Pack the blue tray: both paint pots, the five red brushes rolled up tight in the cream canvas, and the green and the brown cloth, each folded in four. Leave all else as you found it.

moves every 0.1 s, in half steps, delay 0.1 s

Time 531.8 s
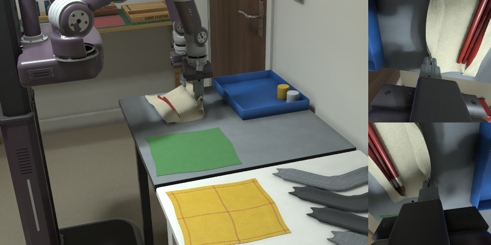C525 R505678670501600500596500527002e478557654 L492677706500600501404500473003e465555705

hold
R500500500 L500500500
R503502502 L503502502
R508506503 L508506503
R511508502 L511508505
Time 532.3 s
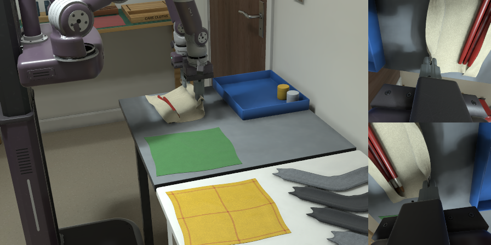C525 R506678671501600500596499527002e478558654 L493678707500600501404500473003e466556705

R512510503 L514510504
R516510505502498501500 L516510505
R516512505 L516512505
R517510506 L516510505
R514510507 L516512505
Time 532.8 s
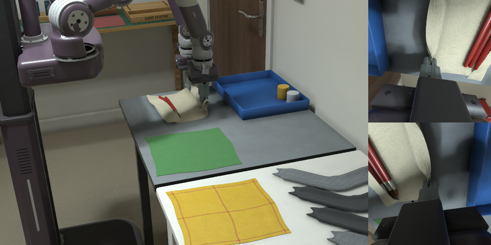C525 R510682672500600500596500528002e480563654 L497682708500600501404500473003e467561706

R514510507 L516512505
R516512505 L516510505
R517510506 L517510506
R516510505 L517510506
R516508505 L516510505
